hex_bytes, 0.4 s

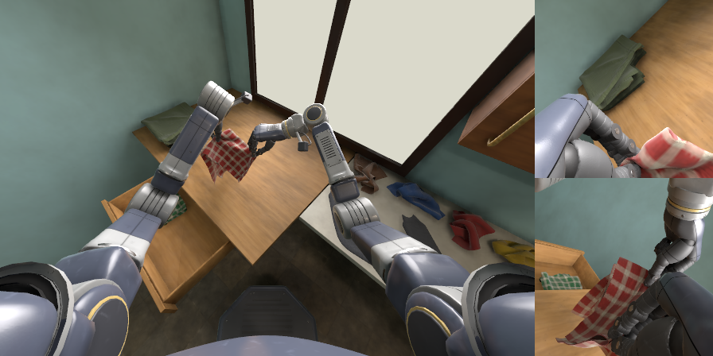R -45 450 463, -42 91 3, -90 -42 5, 0, tips 13 40 124, 22 48 125, 3 49 127, -13 47 122, -28 49 109. L -188 420 519, -5 100 7, 59 9 -80, 0, tips 15 -33 124, 24 -47 125, 7 -47 125, -10 -43 56, -22 -42 51. Base. Head 0 52. Camera 1407, 0 79 61, 100 0 0

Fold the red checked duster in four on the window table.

800800800800800800FFF800800800800800800800800800800800800800800800800800800800800800FFF800800800800800800800800800800800800800800800800800800800800
